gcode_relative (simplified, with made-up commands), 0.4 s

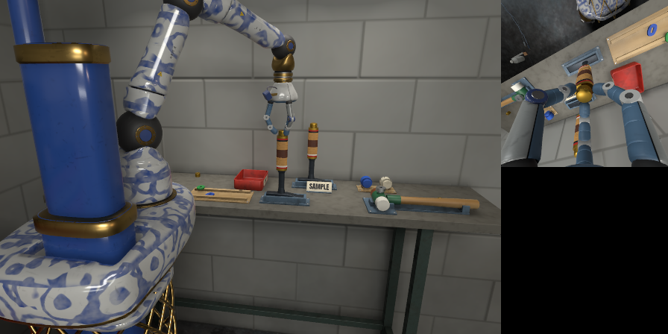R 366 -331 248, 0 -1 -100, 83 55 0, 30, tips 0 -23 147, 20 12 147, -20 12 147. Base. Camera -684 -406 431, 95 16 -28, 17 -99 -1

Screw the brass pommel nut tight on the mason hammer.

G91 G1 X0.2 Y-0.3 Z0.4 A0.2 B0.3 C45.7 S29.9
